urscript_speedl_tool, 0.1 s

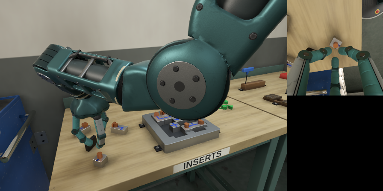R -151 281 390, 0 100 0, -37 0 -93, 19, tips 0 -18 152, 15 9 153, -15 9 152. Base. Camera 366, -2 36 93, 100 5 0

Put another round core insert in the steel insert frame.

speedl(in_tool([0.012, 0.005, 0.080, 0.00, 0.00, 0.00]), a=5)
rq_move(222)
set_thumb([0.000, 0.000, 0.000])
set_index([0.000, 0.000, 0.000])
set_middle([0.000, 0.000, 0.000])
set_base([0.000, 0.000, 0.00])
